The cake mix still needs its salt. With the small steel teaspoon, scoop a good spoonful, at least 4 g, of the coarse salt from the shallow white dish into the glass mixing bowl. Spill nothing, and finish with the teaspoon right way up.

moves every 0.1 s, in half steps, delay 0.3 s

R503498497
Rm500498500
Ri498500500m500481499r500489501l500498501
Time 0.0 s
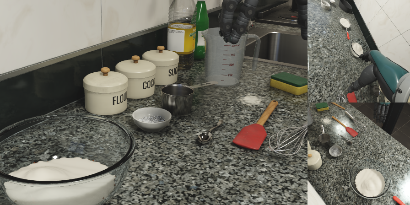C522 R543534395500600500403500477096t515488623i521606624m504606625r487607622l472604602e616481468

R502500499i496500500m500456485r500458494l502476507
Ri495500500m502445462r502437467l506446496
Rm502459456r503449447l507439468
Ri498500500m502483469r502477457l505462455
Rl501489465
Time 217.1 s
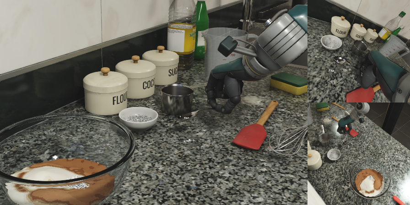C522 R535588449480598502461490591000t518537606i519553608m506545562r490543556l478542551e615516474

R451480512514520480500e425494466
R443478513517522477500
R441476514518522478500
R447478513515522477500
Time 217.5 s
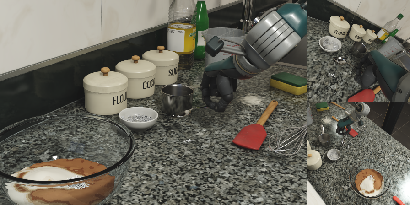C522 R531587450486599507466488593000t518537606i519553608m506545562r489543556l478542551e609516471

R455480510514518475500
R468484506513512472500
R482488503509506467500
R489490500504502464500
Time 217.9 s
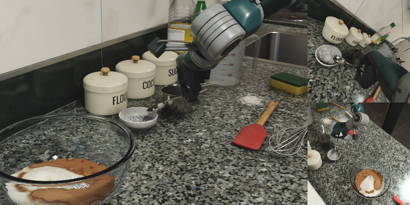C522 R519582454506598519479483596000t518537606i519553608m506545562r489543556l478542551e591515460

R493492498504500464500
R493494498504498466500
R493494498503498467500
R496498500502500471500
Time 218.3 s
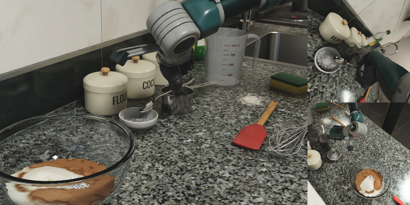C522 R514580455531592523481482596000t518537606i519553608m506545562r489543556l478542551e579516448

R499506498504500482500
R499512498502500493500e486510473
R492512496501500502500e489506476
R484508497500500511500t501503499m500500501r500499500l501500501
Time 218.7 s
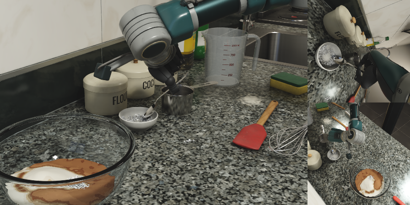C522 R513579455553581525476486596000t518537606i519553608m506545562r489543556l478542551e572518438

R479508495499500513500m500499502r500499501
R479506495499500515500
R480506492500498517500t500503500m500499503r500499502l501499502
R489508493498498522500
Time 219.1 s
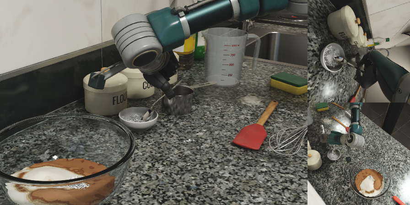C522 R510581454553581525476486596000t518537606i519553608m506545563r490543556l478542551e569519433

R502512495498500529500
R509512497497500533500
R511512496497500533500
R511512496497500531500
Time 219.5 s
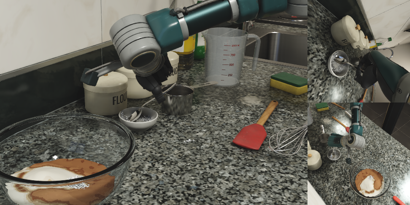C522 R505584453542587525478484596000t518537606i519553608m506544566r490542558l479541553e570520434

R511514496496500529500
R510512498496500529500
R510512498497498531500e527496533
R513514500497496533500
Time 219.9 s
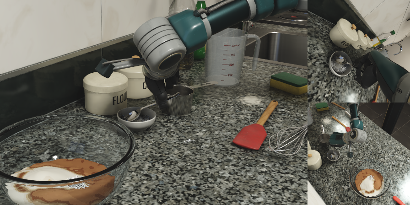C522 R506587453520595523482480596000t518537607i519553608m506544566r490542559l479541553e576519444

R513512501497496533500
R515510505496494534500t501504497
R515508505494492536500
R515504505494492536500t501506496m500501498r500501498l500501499
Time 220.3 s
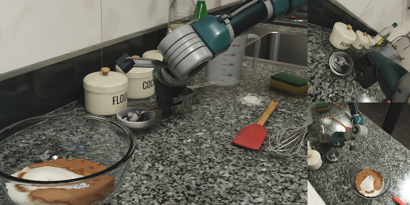C522 R507590453496598522486478596000t518537607i519552607m506544566r490542559l479541553e583519452

R515502505494492534500
R512498504494492530500
R510494503496494523500
R505494502499496513500m500500499r500501499l500500499
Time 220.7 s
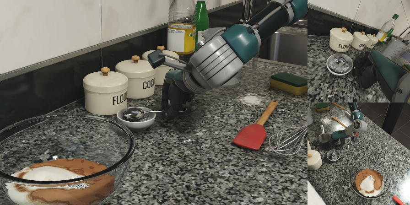C522 R508592454469594518487477596000t518537607i519552607m506544566r490542558l479541553e592520460

R504496500500498506500
hold
hold
hold
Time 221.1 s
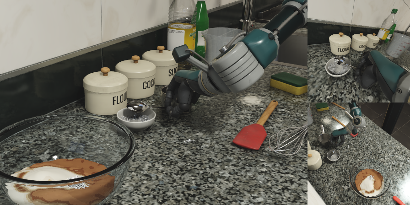C522 R509591455453587513486478596000t518537607i519552607m506545564r490543557l478542552e598520465

hold
hold
R501498497499500498500
R501496497497502493500i500497499m500500499r500500499
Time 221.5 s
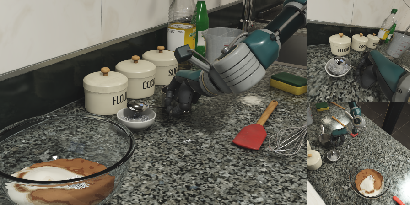C522 R509591455452587513486477596000t518537607i519552607m506545563r490543556l478541551e599520465

R499492496497504486500
R498486494496508478500
R498484494493510470500
R497484493492510467500
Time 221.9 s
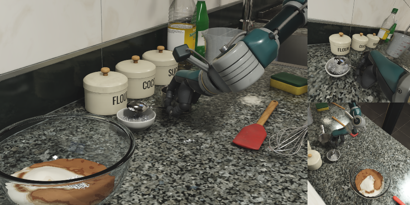C522 R509591455454588513486479597000t518537607i519552607m506545563r490543556l478541551e598520465

R497484493491510465500e467488476
R497484493492508467500e467486474
R497484493492508467500
R498486494492510467500
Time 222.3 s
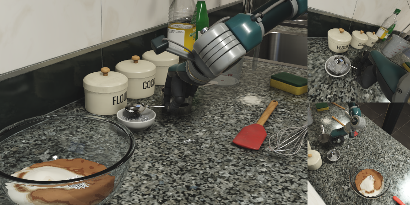C522 R509589454478597510489488599000t518537607i519552607m506545562r490543556l478541551e592518460

R498488494493510469500t501507496i500498500
R500496494494506479500
R500504496496504489500
R504508499500502494500
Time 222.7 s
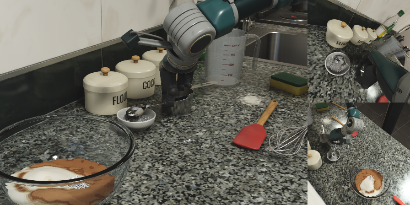C522 R509587453500600504493496600000t518537607i519552607m506545562r490543556l478541551e586517455

R504508499
R504506499
hold
hold
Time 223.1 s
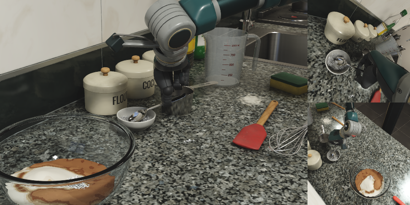C522 R509587452512599500497500600000t518537607i519552608m506545562r490543556l478541551e582517451

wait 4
Rt501506496
Ri500498499
Rt501505496m500500501
Rr500500501
Ri500498500
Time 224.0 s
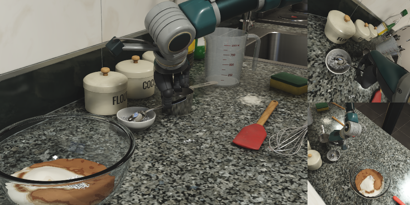C522 R509588452512599501496500600000t518537607i519552608m506545562r490543556l478541551e581518451

Rt501505497m500500501r500499501l501500501
hold
Rm500500501
Rm500500501
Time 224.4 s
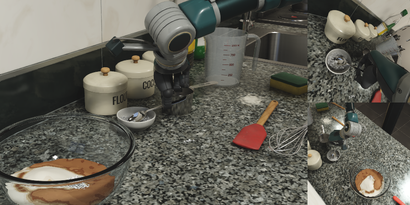C522 R509588452512599501496500600000t518537606i519553608m506545563r490543557l478542551e582518451

hold
R503496497
hold
hold
